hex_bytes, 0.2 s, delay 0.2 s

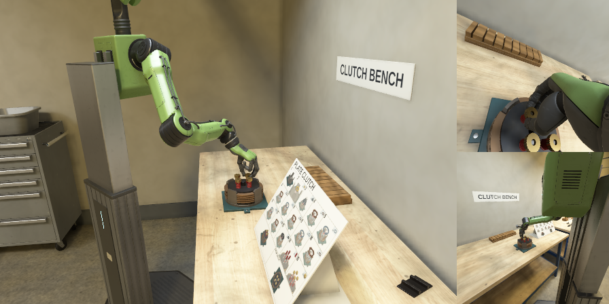R 57 534 1294, -2 100 2, 94 3 -34, 17, tips 15 31 124, 24 63 125, 6 63 125, -10 42 58. Base. Camera 646, -2 32 95, 100 5 0

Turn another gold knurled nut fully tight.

8057FC7FF800800800FC48008008008027F47FA8027F47F5800800800800800800
